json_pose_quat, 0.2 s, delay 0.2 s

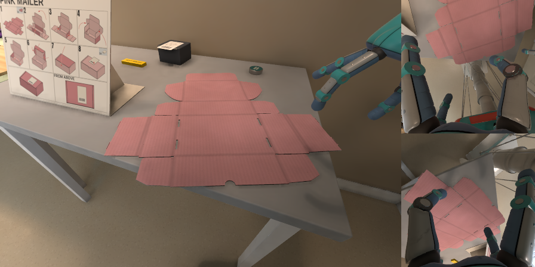R 379 -218 953, -2 22 -97, -13 97 23, 99, tips 0 -57 123, 96 0 109, 0 56 123, -96 0 109. L 395 56 1112, 0 -4 -100, 53 -85 4, 98, tips 0 56 124, 96 0 108, 0 -55 124, -96 0 108. Base. Head 2 44. Camera 159 3 1099, 72 3 -69, 4 -100 0
{"right": {"position": [0.379, -0.218, 0.953], "rotation": [0.004, 0.067, -0.991, -0.113], "gripper": 0.099, "thumb": [0.000, -0.057, 0.123], "index": [0.096, 0.000, 0.109], "middle": [0.000, 0.056, 0.123], "ring": [-0.096, 0.000, 0.109]}, "left": {"position": [0.395, 0.056, 1.112], "rotation": [0.021, 0.962, 0.273, -0.004], "gripper": 0.098, "thumb": [0.000, 0.056, 0.124], "index": [0.096, 0.000, 0.108], "middle": [0.000, -0.055, 0.124], "ring": [-0.096, 0.000, 0.108]}, "base": [0.000, 0.000, 0.000], "head": [0.043, 0.760]}

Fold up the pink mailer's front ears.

{"right": {"position": [0.401, -0.219, 0.866], "rotation": [0.005, 0.039, -0.991, -0.124], "gripper": 0.073, "thumb": [0.000, -0.046, 0.123], "middle": [0.000, 0.037, 0.118]}, "left": {"position": [0.377, 0.071, 1.068], "rotation": [0.038, 0.846, 0.531, -0.019], "gripper": 0.073, "thumb": [0.000, 0.046, 0.123], "index": [0.096, 0.000, 0.109], "middle": [0.000, -0.037, 0.118], "ring": [-0.096, 0.000, 0.109]}}
